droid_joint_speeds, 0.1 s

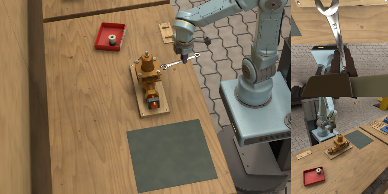R joints 76 -6 63 126 -11 67 -47, 368 -46 157, 0 1 -100, 19 -98 -1, 12. Torso joints 426. Base. Camera 693 1210 1480, -8 -64 -77, -98 18 -5

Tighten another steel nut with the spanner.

[0.00, 0.05, 0.05, 0.00, -0.01, -0.08, 0.10, 1.00, 0.000, 0.000, 0.000, 0.00]
